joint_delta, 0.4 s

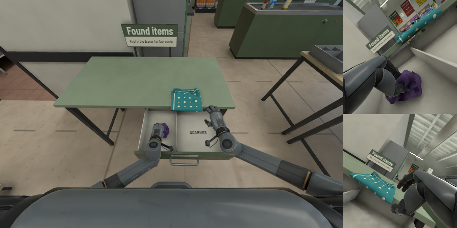R joints -1 65 -48 107 -78 -39 140, 511 -207 897, 69 19 -70, 70 4 71, 47, tips 17 15 123, 26 78 124, 6 79 124, -15 78 121. L joints -2 26 -54 92 -56 -46 92, 483 68 759, 42 -1 -91, -91 2 -42, 7, tips 16 -28 124, 24 -51 125, 6 -52 127, -13 -47 120. Torso joints 709. Base. Head 0 54. Camera 123 0 1453, 58 0 -81, 0 -100 0

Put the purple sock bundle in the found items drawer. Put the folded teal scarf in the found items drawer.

R500500500500500500500526t500487500i501513500m500512500r499512500 L501500500499500500501549t501522500i503465501m500467500r497461502 B500500500 E500500
